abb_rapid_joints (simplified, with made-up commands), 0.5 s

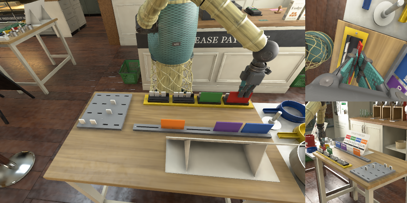R joints 127 -14 48 84 -37 -56 162, 675 289 888, 0 -1 -100, 99 -13 0, 4. Torso joints 544. Base. Camera 1239 -171 1408, -72 -2 -69, 2 100 -6
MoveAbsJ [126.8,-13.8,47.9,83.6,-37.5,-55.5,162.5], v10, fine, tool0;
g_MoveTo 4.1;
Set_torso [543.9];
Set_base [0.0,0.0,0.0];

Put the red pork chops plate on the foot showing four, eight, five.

MoveAbsJ [126.0,-13.8,47.8,83.7,-38.2,-55.0,163.0], v20, fine, tool0;
g_MoveTo 14.1;
Set_base [0.1,0.0,0.0];
